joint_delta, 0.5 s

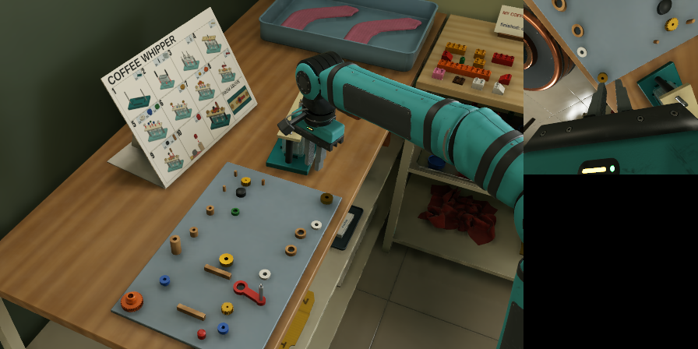R joints 52 1 102 0 77 76, 436 -477 129, 0 0 -100, 79 -61 0, 17. Camera 458 527 980, 7 -74 -67, -100 -10 1

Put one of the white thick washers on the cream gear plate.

R469452583499466315500
